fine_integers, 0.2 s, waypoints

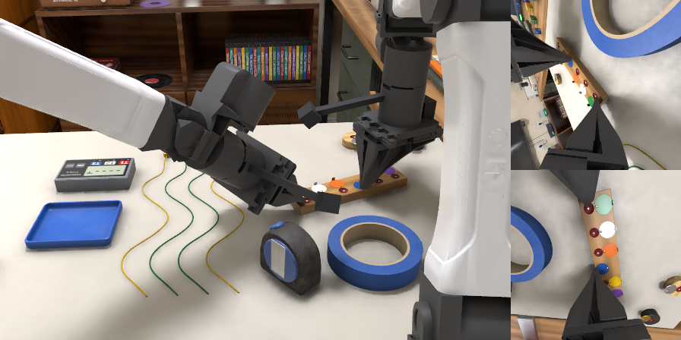R 413 -326 29, 1 0 -100, 96 29 1, 0. L 392 -227 24, 56 -50 -66, -35 58 -74, 0. Camera -178 -113 419, 85 -8 -52, -11 -99 -2
41304,-32638,2885,18693,25186,80,0,39150,-22670,2395,-7974,24109,-9948,0

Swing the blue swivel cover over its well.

41298,-32645,2885,18695,25184,80,0,39145,-22688,2437,-8186,24071,-9947,0
